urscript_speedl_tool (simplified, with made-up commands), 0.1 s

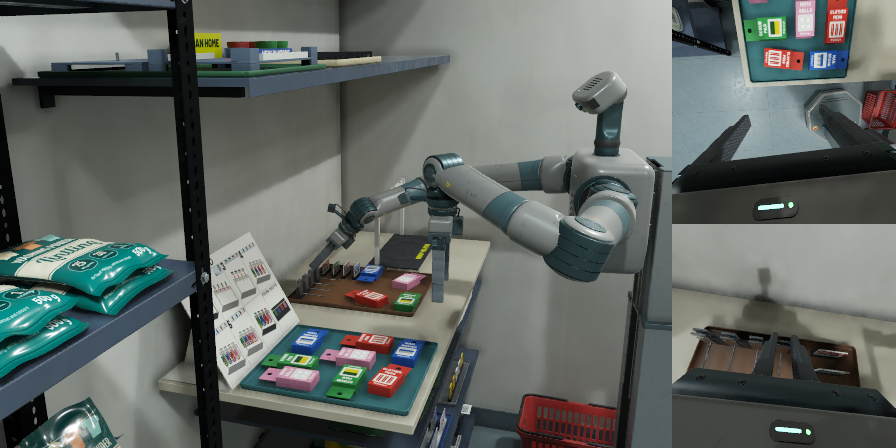R -79 712 2109, -62 76 22, 33 0 94, 24. L 224 521 1380, 0 100 0, 24 0 97, 128. Base. Camera 788, 0 26 96, 100 2 0

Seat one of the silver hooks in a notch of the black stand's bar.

right: speedl(in_tool([0.092, 0.002, -0.104, 0.00, 0.00, 0.00]), a=5)
right: rq_move(216)
left: speedl(in_tool([0.000, 0.000, 0.000, 0.00, 0.00, 0.00]), a=5)
left: rq_move(0)
set_base([0.000, 0.000, 0.00])
